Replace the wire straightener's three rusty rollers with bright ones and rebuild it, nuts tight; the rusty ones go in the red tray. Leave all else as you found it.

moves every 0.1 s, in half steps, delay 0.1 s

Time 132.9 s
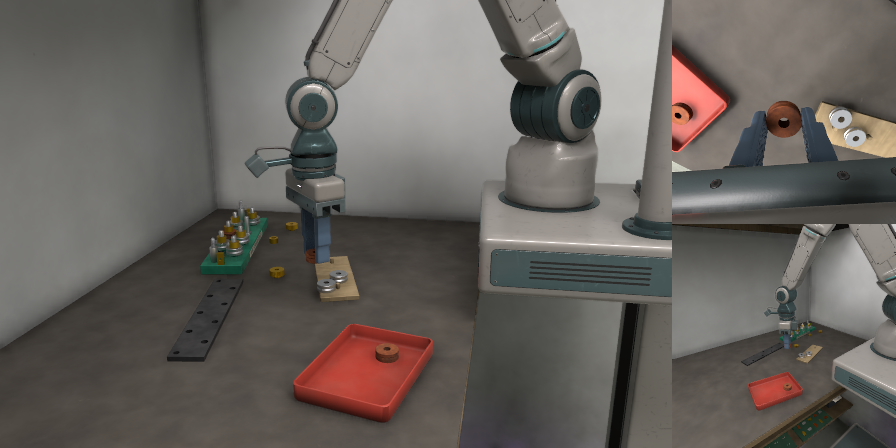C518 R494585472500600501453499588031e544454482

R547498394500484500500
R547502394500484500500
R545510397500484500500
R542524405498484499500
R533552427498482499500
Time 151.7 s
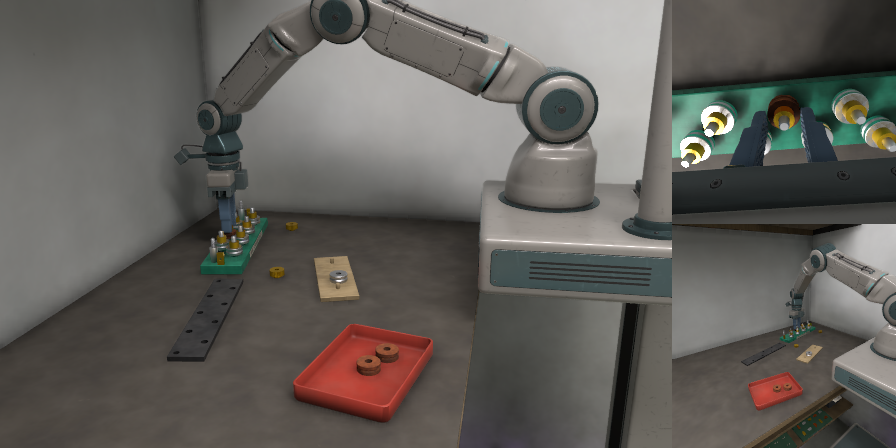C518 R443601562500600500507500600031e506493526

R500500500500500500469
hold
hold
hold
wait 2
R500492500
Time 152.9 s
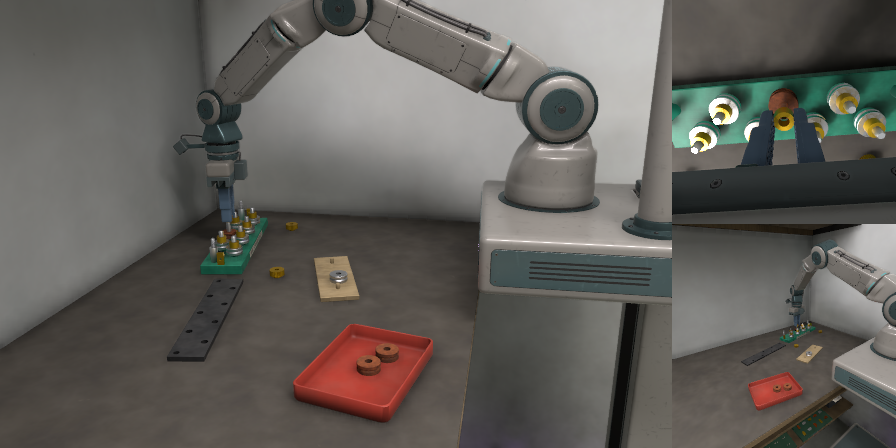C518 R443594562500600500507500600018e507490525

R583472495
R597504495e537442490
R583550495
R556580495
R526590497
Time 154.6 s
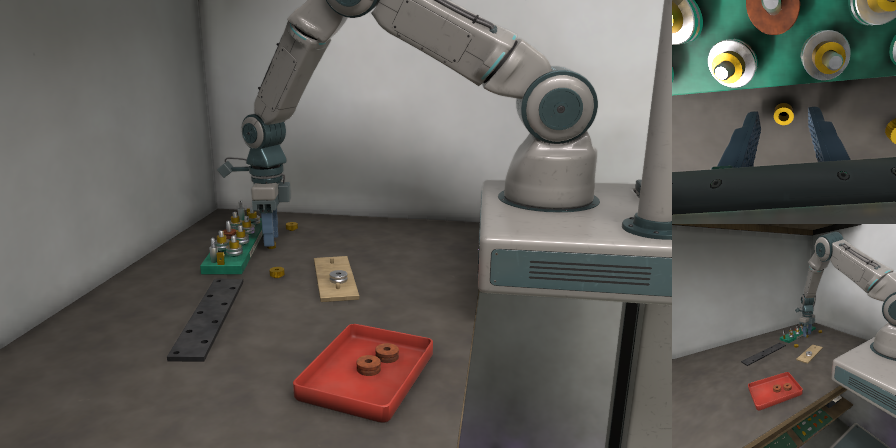C518 R465606561500600500507500600045e511483526

R465408502
R437426504
R410464506
R401498506e456568502
R426524505e460568504
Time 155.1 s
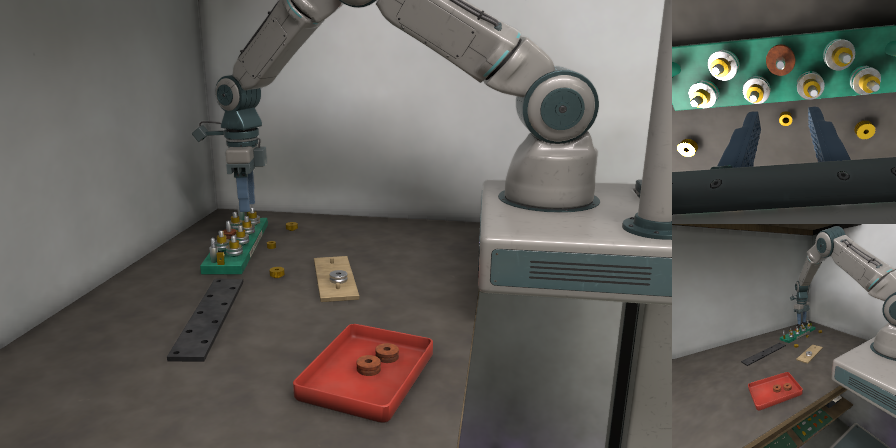C518 R451589562500600500507500600045e514479523

R458532503
R486522502
hold
hold
hold
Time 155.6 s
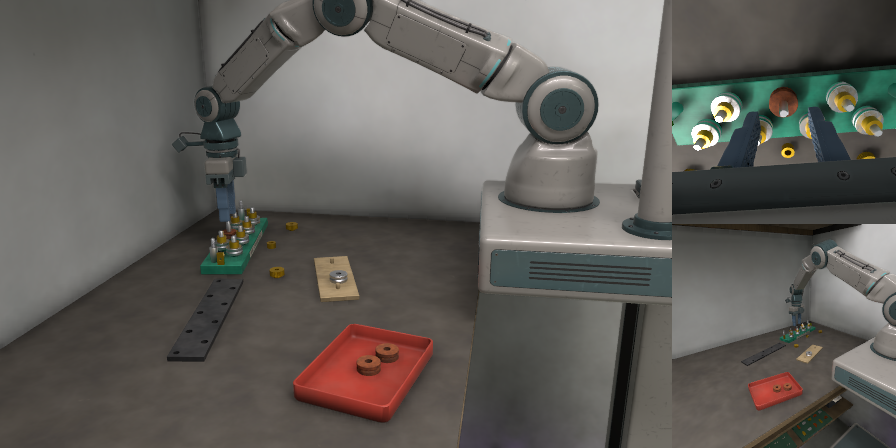C518 R442594562500600500507500600045e507490524

hold
hold
R500520500
R500538500
R500552500
R500548500
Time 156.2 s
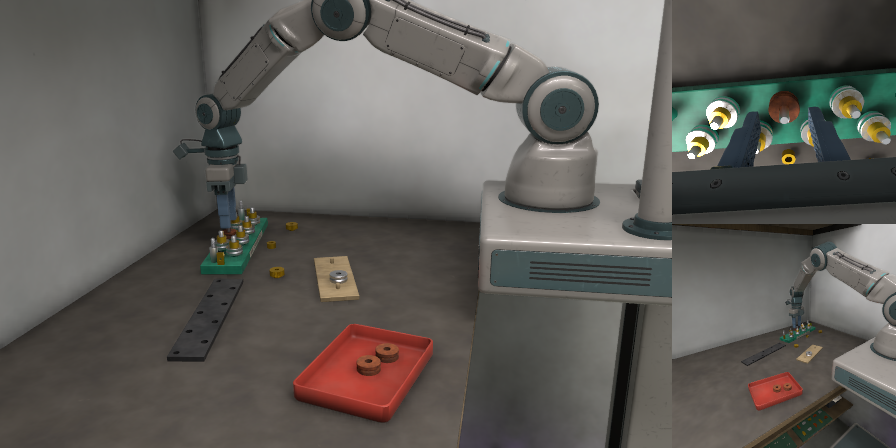C518 R442599562500600500507500600045e506492525

R500530500
hold
hold
R502500501500500500460
R500500500500500500460
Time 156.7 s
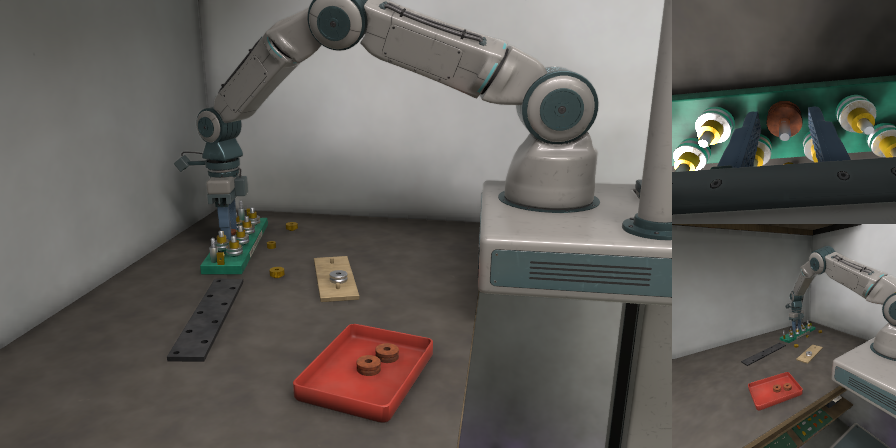C518 R442604562500600500507500600045e505496526

R500500500500500500461
R500500500
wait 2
R500486500
R500470500
R500446500
R501424498501498503500
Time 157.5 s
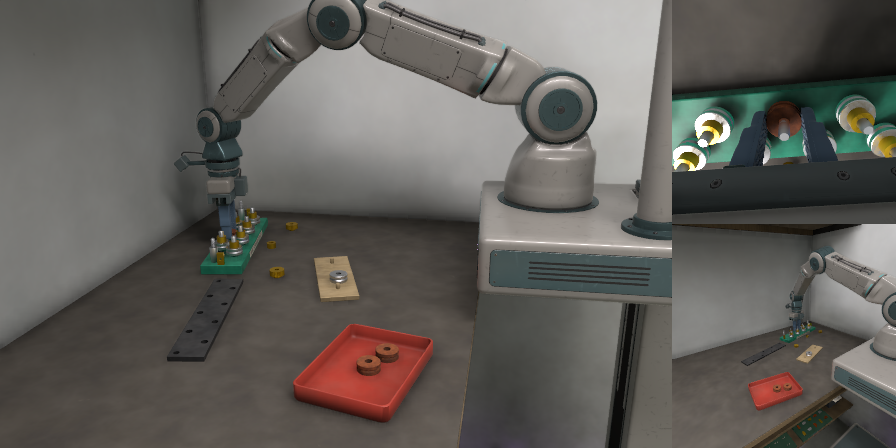C518 R442604562501600500507500600031e505495526

R507414486501494503500
R517402466500488500500
R534424434500484500500
R544478408499482497500
R552506394499482497500e529452438
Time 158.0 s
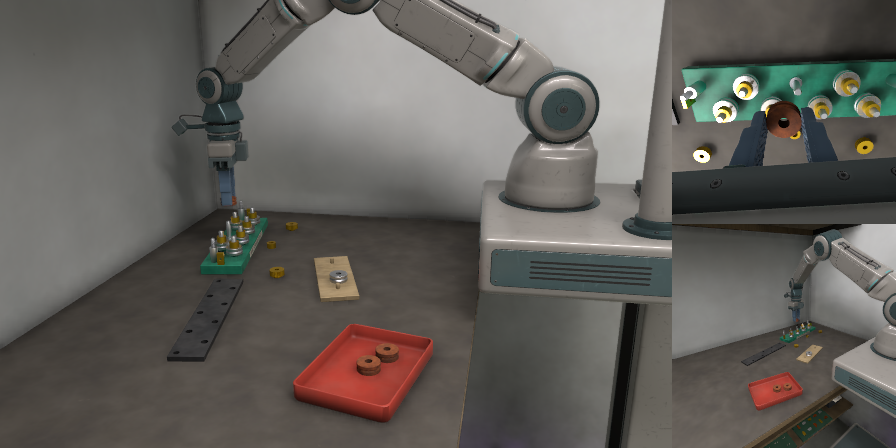C518 R445584556499600500500500600031e513480521

R553504392499484497500
R553498392500484500500
R553500392500484500500
R553502392500484500500
R553500392500484500500
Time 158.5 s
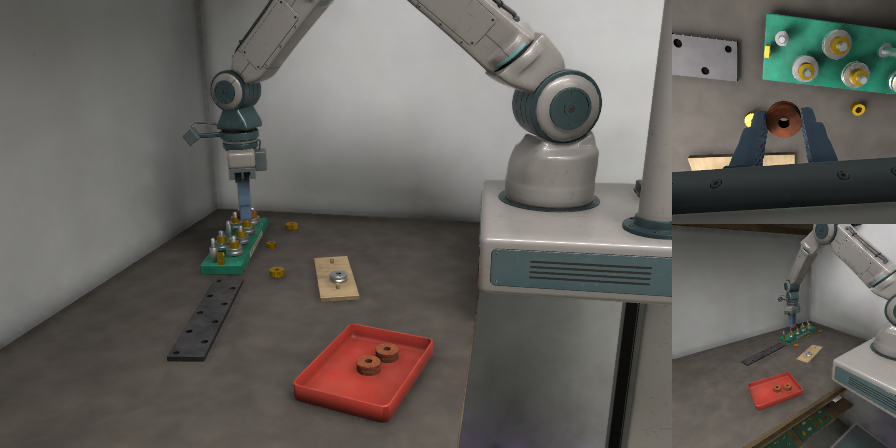C518 R458585528500600500485500599031e521468506

R552500394500484500500
R552498394498484499500
R550500393498484499500
R552500394500484500500
R552498394500484500500
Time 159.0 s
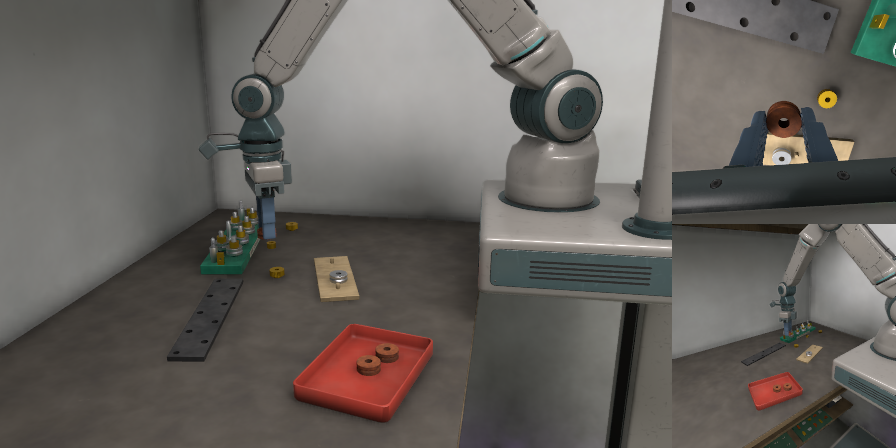C518 R471585501500600500471500596031e530461494

R553498392499484497500e538488447
R551498391498486499500e535492448
R551500391500486500500
R552500394500484500500
R552500394500484500500
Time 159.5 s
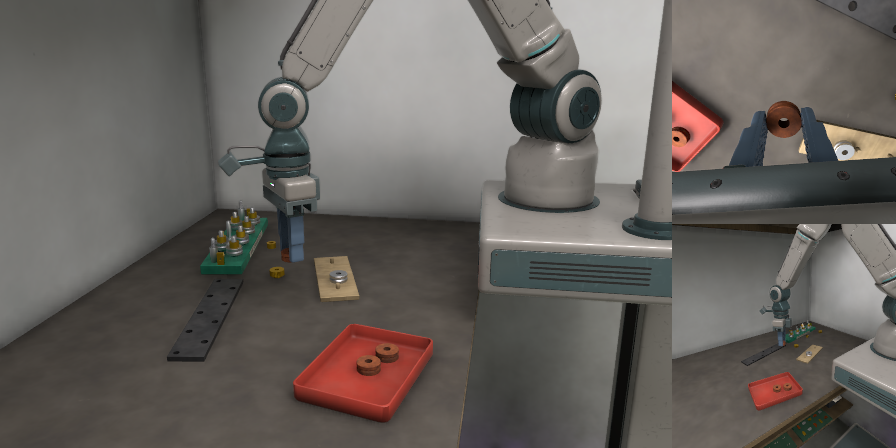C518 R484585474500600500459500591031e540458481

R550500393500484500500
R552498394500484500500
R552498394498484499500
R552500394498484499500
R549508395500484500500
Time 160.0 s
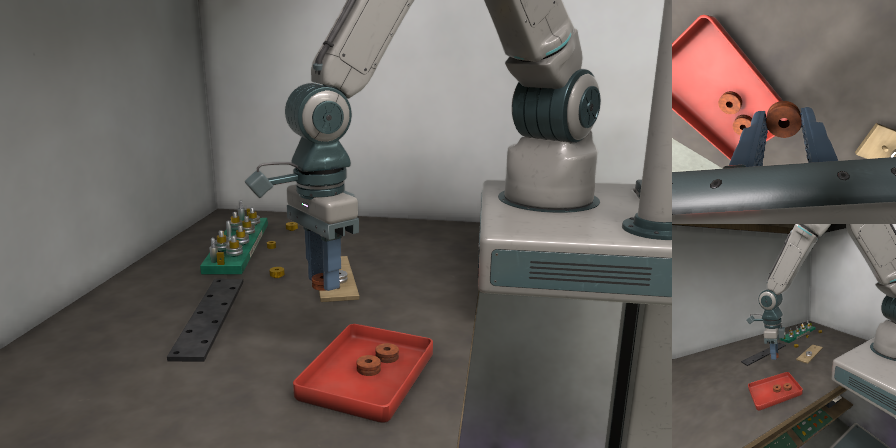C518 R497585447500600500446500584031e548458470

R548520401500482500500
R537550422500482500500
R524574449498482499500
R512574477498486499500
R504554493
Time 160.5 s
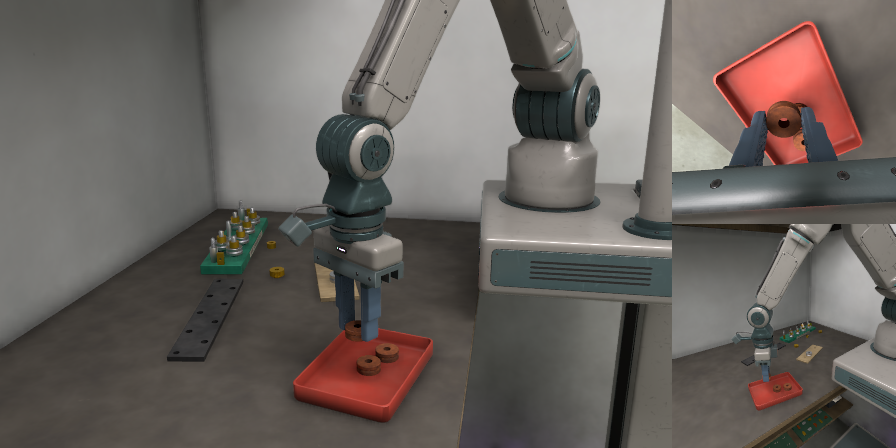C518 R508594425500600500434500575031e549465457

R500526500499496502500
hold
R500500500500500500500
hold
hold
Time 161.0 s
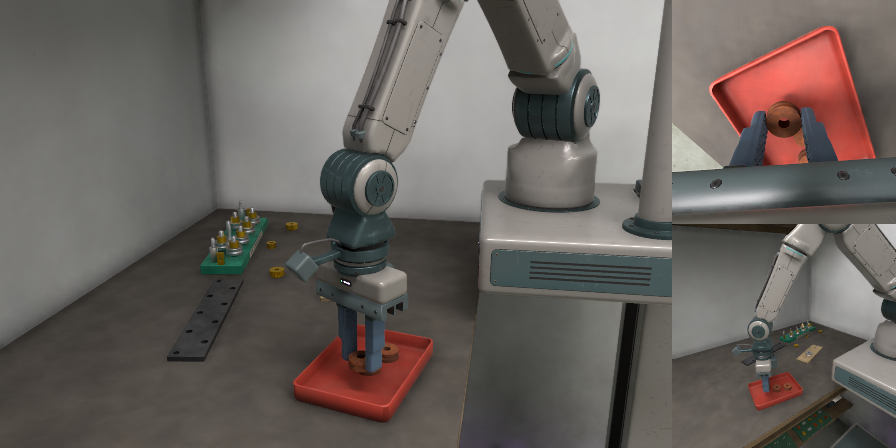C518 R508601424500600500431500572031e546469455

R500506500
R500516500
R502528501
R502534501
R502530501
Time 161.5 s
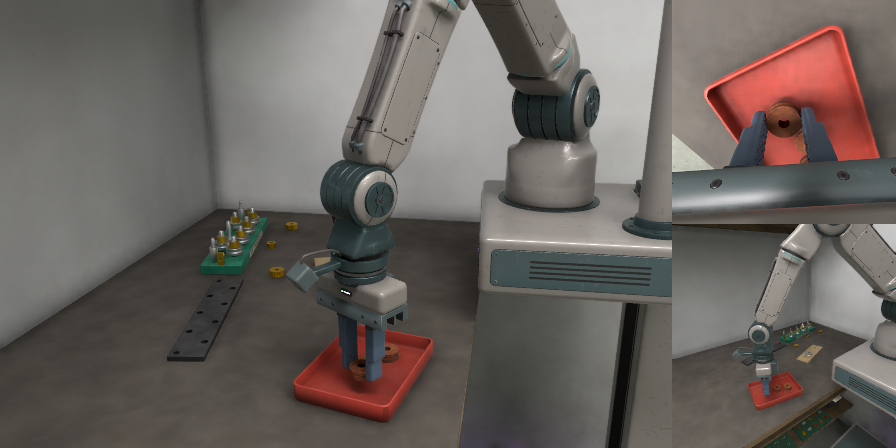C518 R508605424500600500431500573031e545471453

R500524500500500500510
hold
hold
hold
hold
R500476500e516484504
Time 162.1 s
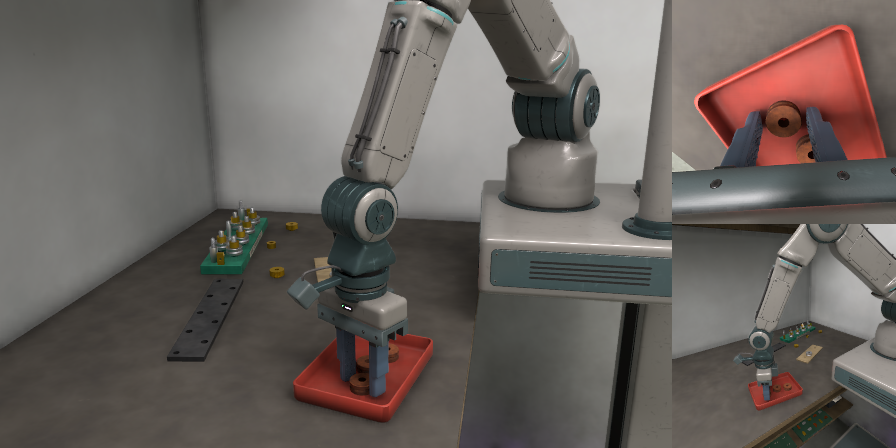C518 R508609424500600500431500573041e543474452

R499450502500502500503
R500422504500514500500
R499410511500530500500
R498416526500538500500
R498436548500540500500
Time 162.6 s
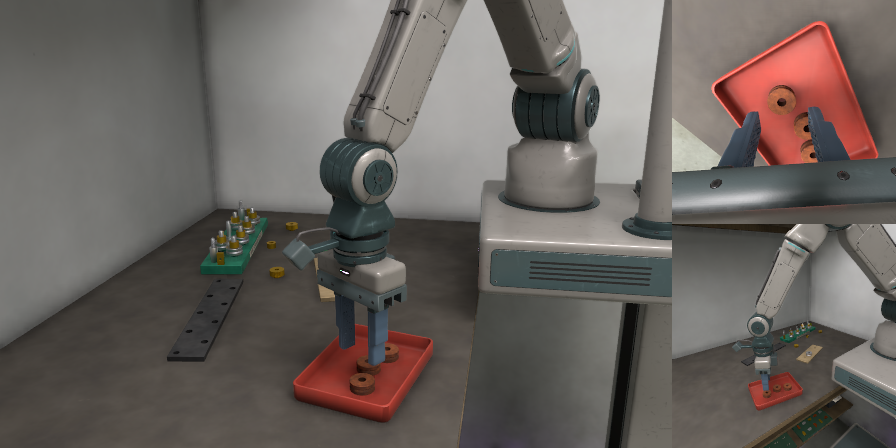C518 R508596425500600500439500579044e550466456

R492462577500540500500
R490482596500540500500
R488494608500540500500
R489498611500540500500
R489500614501540498500
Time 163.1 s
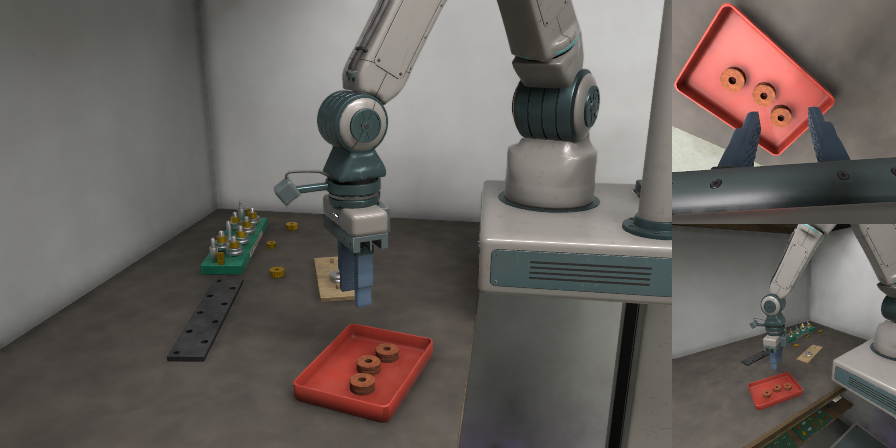C518 R506586444500600499470500595044e553456467

R489500614503540499500
R489500614502540501500e488490537
R489500614500540500500e487490538
R489500614500540500500
R488500613500540500500
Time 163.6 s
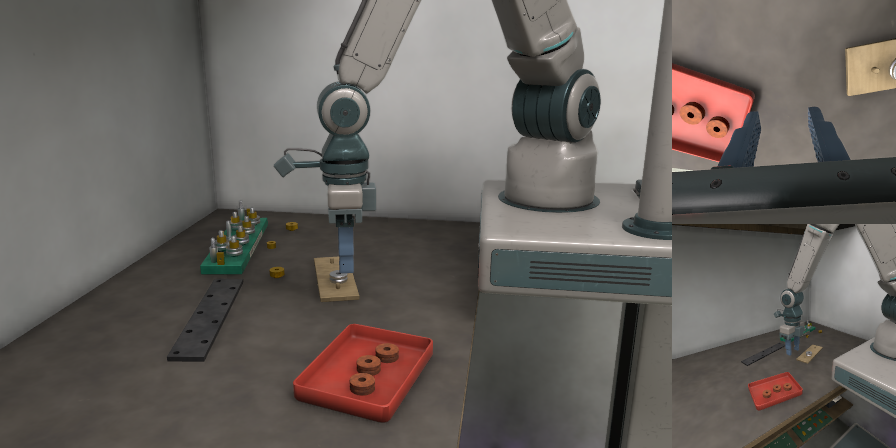C518 R504586473500600500505500600044e550453478

R489500611500540500500
R489502611500540500500
R489512600502538501500
R492528586503538499500
R494550560501538498500
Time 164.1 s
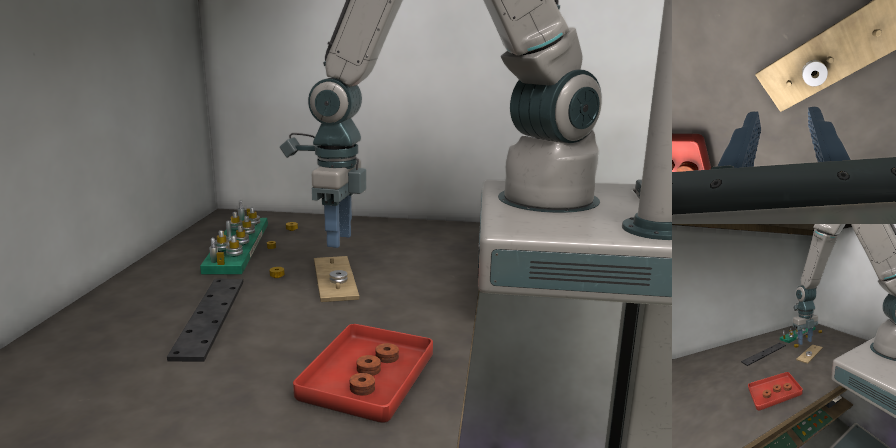C518 R501587500500600500539501592044e544452489

R494566538500538500500
R498564517500528500500
R500548504500518500500
R500524500500510500500
R500508500
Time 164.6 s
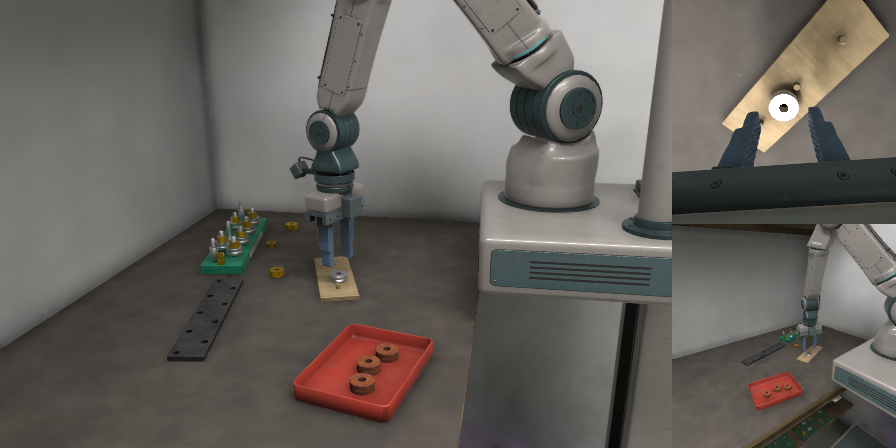C518 R500601509501600500562500578044e530461494

hold
hold
hold
R501512498
R503524499
R502532501
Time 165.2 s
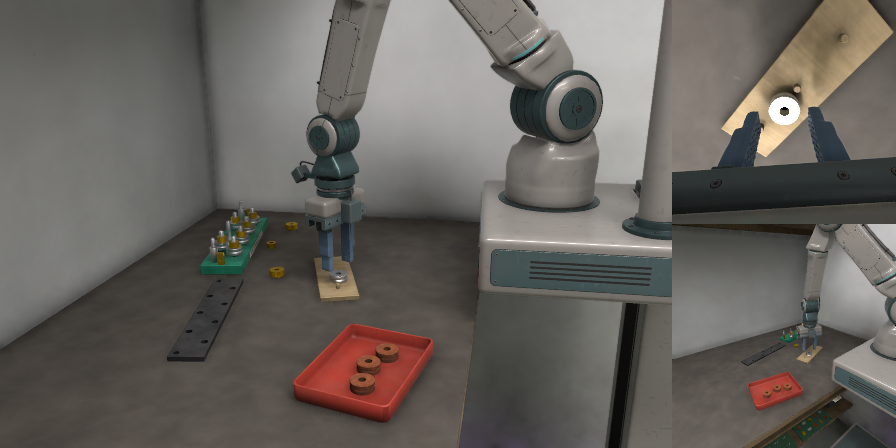C518 R500602509500600500564500577044e529462494

R500530500
R500518500
hold
hold
R500500500499500502482
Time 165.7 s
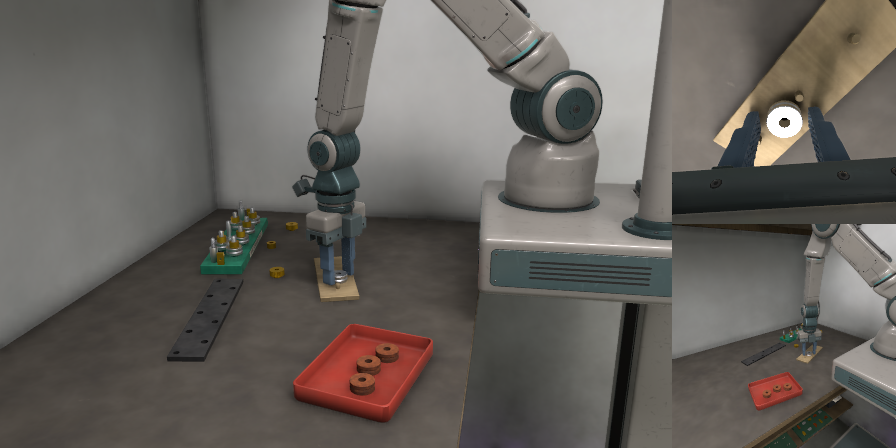C518 R500608509501600500564500577044e525466497

R500500500
hold
hold
R500500500500500500494
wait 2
R500486500
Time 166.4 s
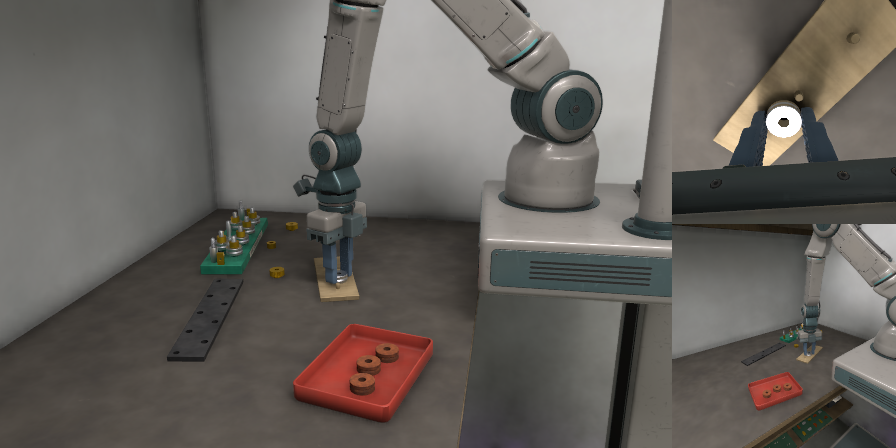C518 R500608509500600500564500577031e525465498

R500468500500498500500
R499438502500492500500
R495416506500486500500
R477412524500480500500
R454424542503476499500e535476498
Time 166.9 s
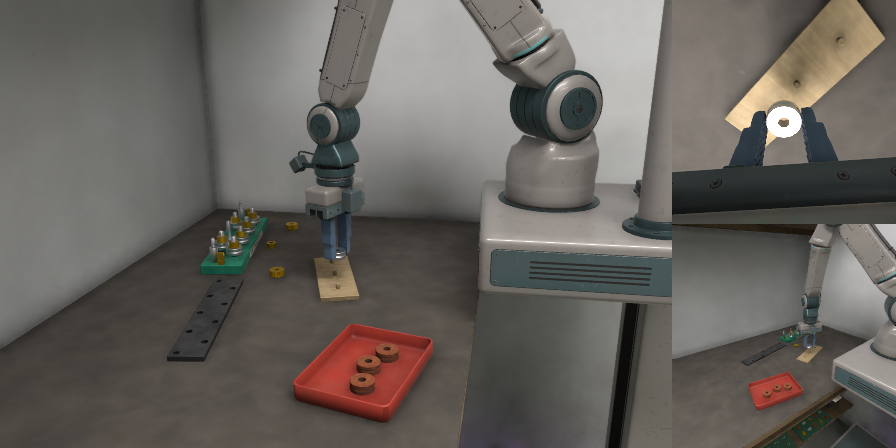C518 R499595510500600499559501581031e533458495

R432454562503476499500e495502511
R419480571500478500500
R414496580500480500500
R414500580500480500500
R414500577500480500500
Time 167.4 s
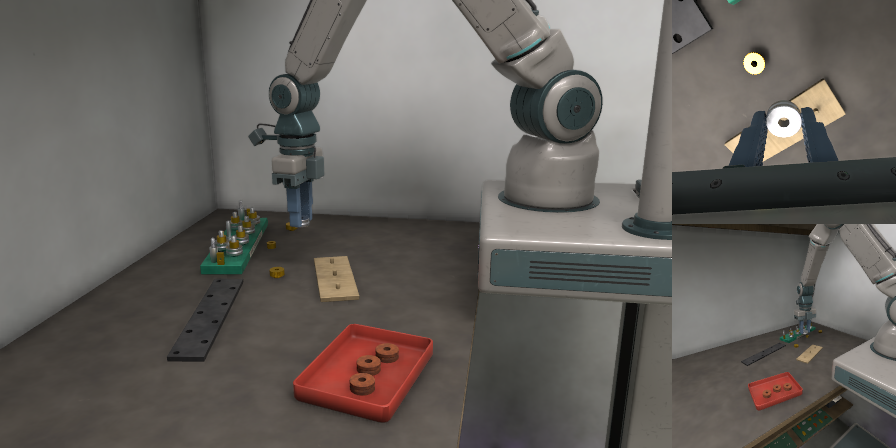C518 R481586527500600500541500591031e532459499

R414500577500480500500
R413500579502480501500
R415500578501480503500
R414500577499480502500
R415502578500480500500e453564548
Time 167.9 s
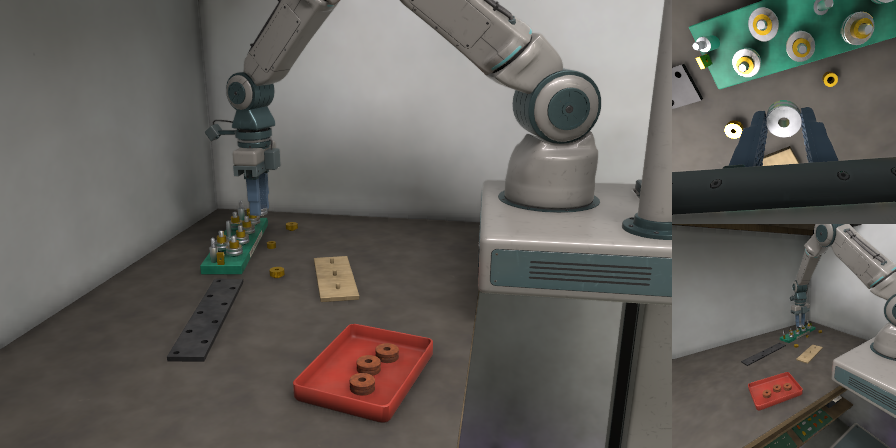C518 R460587546500600500525500597031e519470511

R420514574500480500500e454572546
R428526562502478501500
R451534543501482503500
R476534521501488503500
R493522505
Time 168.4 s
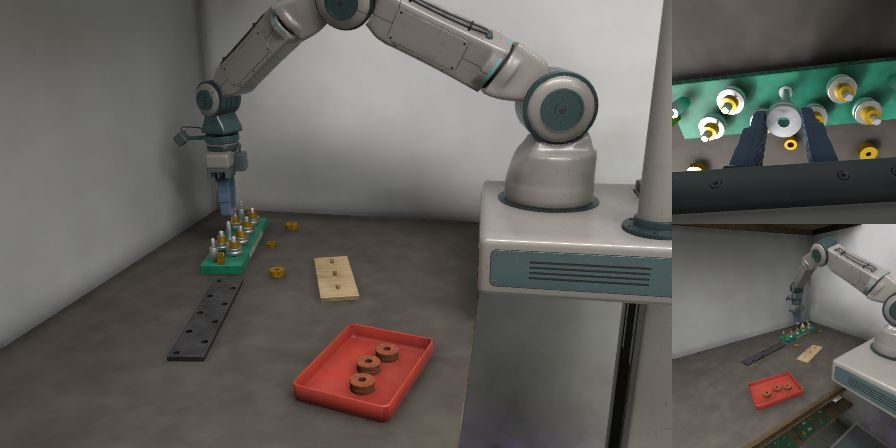C518 R443592562500600500508500600031e508487523

R500508500500498500500
hold
hold
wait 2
R500504500
R500508500
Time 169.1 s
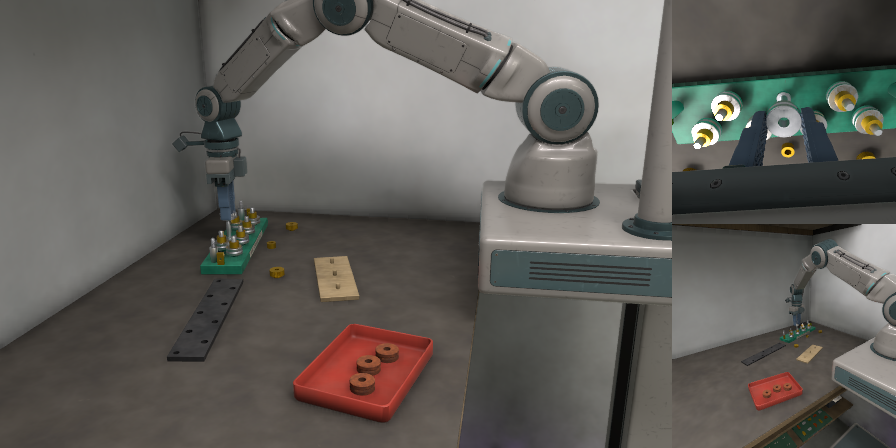C518 R443594562500600500506500600031e507490524

R498512499
R498516499
R500526500
R500536500
R500538500
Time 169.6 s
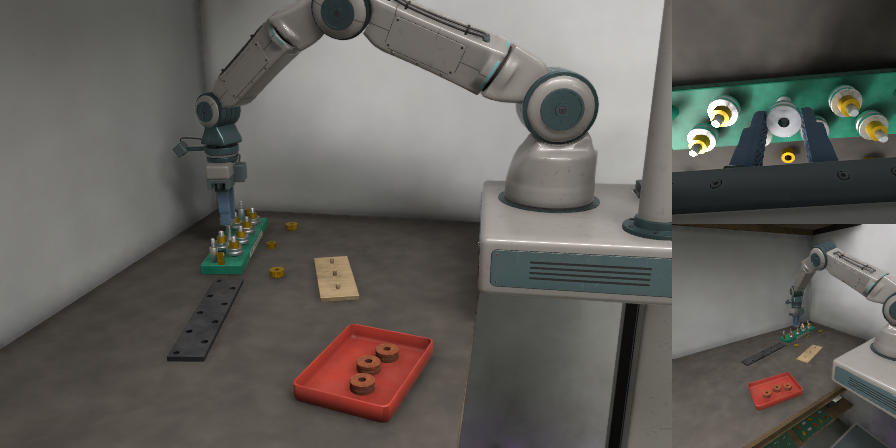C518 R442598562500600500506500600031e506492525

R500532500
R500520500
hold
hold
R500500500500500500513
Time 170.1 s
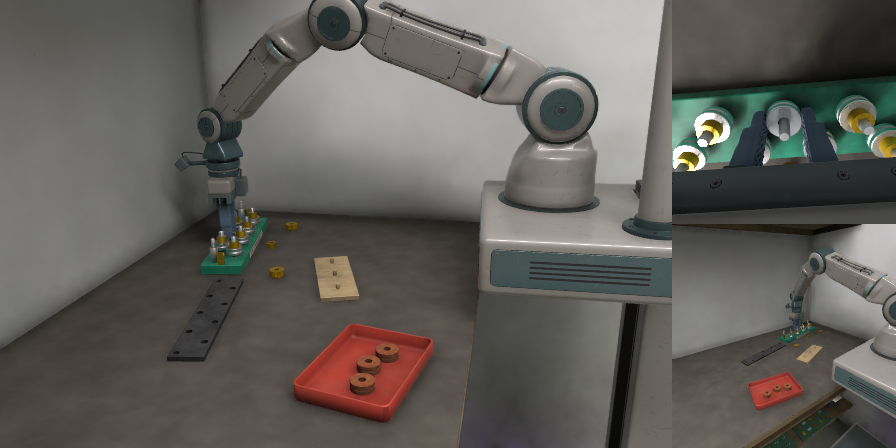C518 R442604562500600500506500600031e505496526

hold
hold
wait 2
R502492501
R502480501
R500458500
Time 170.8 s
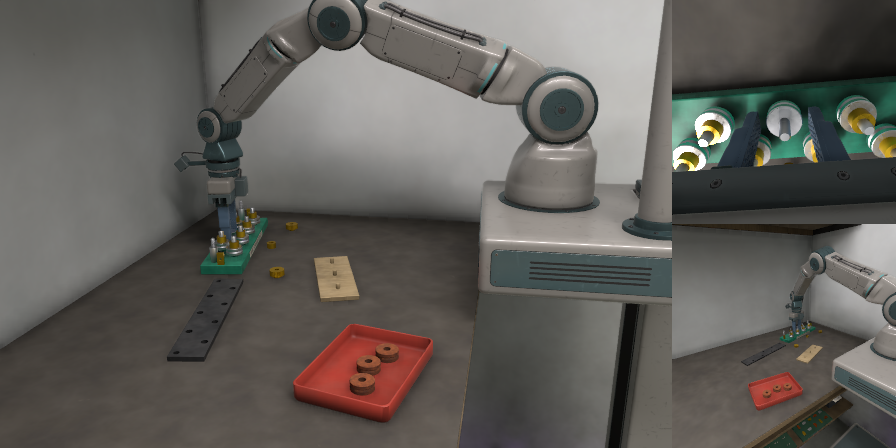C518 R442604562500600500506500600044e505495525

R503442499500500500487
R523436498
R551442497
R583468495
R598500494e539438489
